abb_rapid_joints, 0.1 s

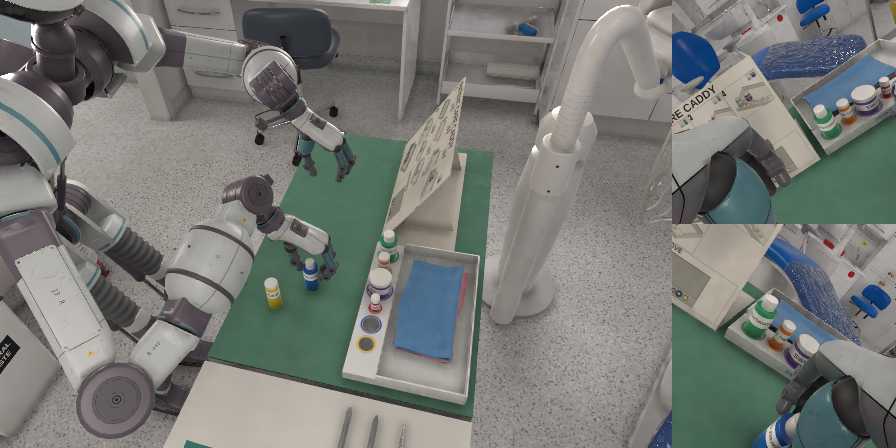R joints 67 43 -65 130 21 -97 77, 577 -92 70, -1 0 -100, 99 -14 -1, 36, tips 22 30 153, 30 86 154, 6 86 155. L joints 66 48 -49 135 36 -93 56, 588 132 175, 1 1 -100, -99 14 -1, 48, tips 21 -24 153, 29 -92 155, 6 -92 154. Torso joints 474. Base. Camera 768 -817 999, -12 68 -73, 99 12 -4
T_ROB_R: MoveAbsJ [66.7,42.6,-65.4,130.0,21.3,-96.9,77.5], vmax, fine, tool0;
T_ROB_R: g_MoveTo 35.5;
T_ROB_R: Set_thumb [21.6,29.9,153.5];
T_ROB_R: Set_index [29.6,85.9,154.5];
T_ROB_R: Set_middle [5.7,85.7,154.6];
T_ROB_L: MoveAbsJ [66.3,48.1,-48.9,134.6,36.3,-92.7,56.2], vmax, fine, tool0;
T_ROB_L: g_MoveTo 47.5;
T_ROB_L: Set_thumb [21.3,-23.8,153.4];
T_ROB_L: Set_index [29.5,-91.9,154.8];
T_ROB_L: Set_middle [5.8,-91.6,154.5];
Set_torso [474.0];
Set_base [0.0,0.0,0.0];

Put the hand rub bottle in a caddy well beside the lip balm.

T_ROB_R: g_MoveTo 27.1;
T_ROB_R: Set_thumb [21.6,34.4,153.5];
T_ROB_R: Set_index [29.6,80.8,154.5];
T_ROB_R: Set_middle [5.7,80.6,154.6];
T_ROB_L: Set_thumb [21.3,-23.1,153.4];
Set_base [0.0,-0.1,0.0];
